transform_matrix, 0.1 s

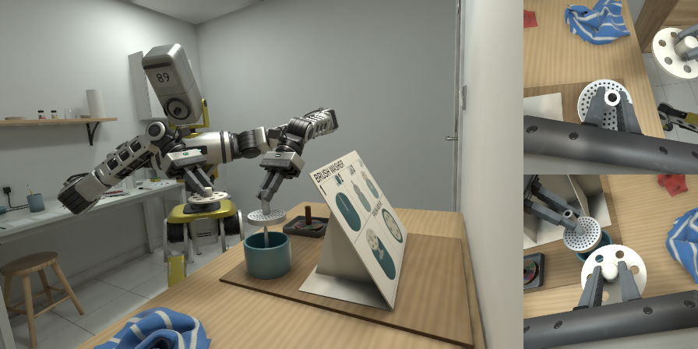R 446 59 228, 45 53 -72, 77 -64 0, 23. L 484 204 204, 35 -59 -73, -86 -51 0, 18. Base. Camera 1194 105 375, -98 13 -16, 15 99 -9
right matrix: 0.463 0.765 0.447 0.446 0.550 -0.644 0.533 0.059 0.695 -0.001 -0.719 0.228; gripper: 0.023
left matrix: 0.371 -0.861 0.349 0.484 -0.627 -0.509 -0.590 0.204 0.685 0.000 -0.728 0.204; gripper: 0.018
base: 0.000 0.000 0.000

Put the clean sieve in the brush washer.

right matrix: 0.464 0.765 0.446 0.446 0.549 -0.644 0.533 0.059 0.695 -0.002 -0.719 0.228; gripper: 0.000
left matrix: 0.371 -0.861 0.349 0.488 -0.627 -0.509 -0.590 0.198 0.685 0.000 -0.728 0.190; gripper: 0.000
